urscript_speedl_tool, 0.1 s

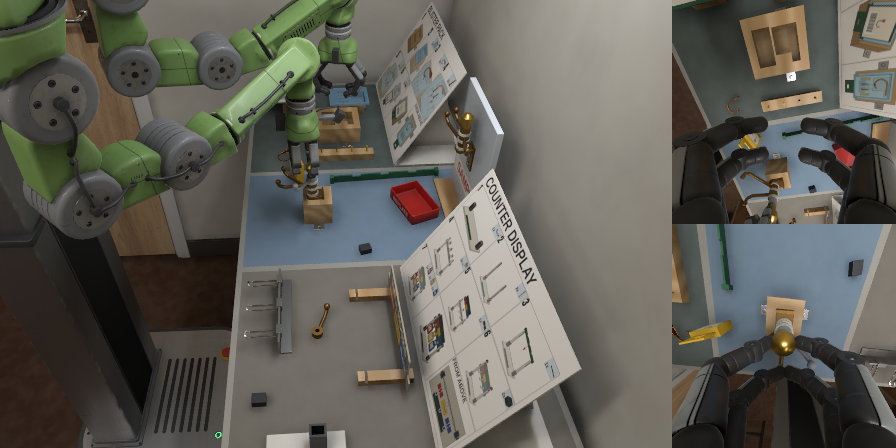R -71 741 964, 0 100 0, 19 0 -98, 21, tips 19 -18 146, 18 19 146, -18 6 142, -18 -6 142. L 5 698 1204, 0 100 0, 99 0 -15, 31, tips 18 24 130, 18 -24 131, -18 -24 131, -18 24 131. Base. Camera 887, 0 69 73, 100 0 0

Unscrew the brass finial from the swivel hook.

speedl(in_tool([-0.003, 0.035, 0.009, -0.05, 0.05, -2.03]), a=5) # right
rq_move(243) # right
set_thumb([0.000, 0.000, 0.000]) # right
set_index([0.000, 0.000, 0.000]) # right
set_middle([0.000, 0.000, 0.000]) # right
set_ring([0.000, 0.000, 0.000]) # right
speedl(in_tool([0.000, 0.000, 0.000, 0.00, 0.00, 0.00]), a=5) # left
rq_move(191) # left
set_thumb([0.000, 0.000, 0.000]) # left
set_index([0.000, 0.000, 0.000]) # left
set_middle([0.000, 0.000, 0.000]) # left
set_ring([0.000, 0.000, 0.000]) # left
set_base([0.000, 0.000, 0.00])
